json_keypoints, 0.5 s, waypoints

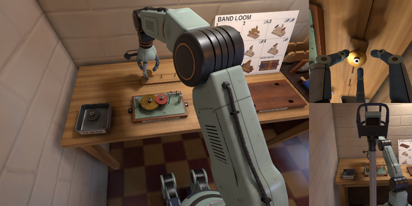R 592 162 67, 0 0 -100, 96 -29 0, 58, tips 0 -39 147, 32 18 147, -31 18 147. Base. Camera 51 200 575, 55 -8 -83, -14 -99 0
{"arm": {"points": [591.5, 161.5, 186.8, 554.4, 173.2, 66.7, 629.5, 150.7, 66.9], "thumb": [0.0, -38.6, 147.0], "index": [32.0, 18.5, 146.6], "middle": [-31.4, 17.7, 146.7]}, "base": [0.0, 0.0, 0.000]}

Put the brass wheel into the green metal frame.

{"arm": {"points": [591.9, 161.3, 186.7, 560.3, 171.3, 66.6, 624.6, 152.1, 66.8], "thumb": [0.0, -38.8, 146.9], "index": [24.6, 14.4, 146.5], "middle": [-23.1, 12.9, 146.6]}, "base": [0.2, 0.1, 0.000]}
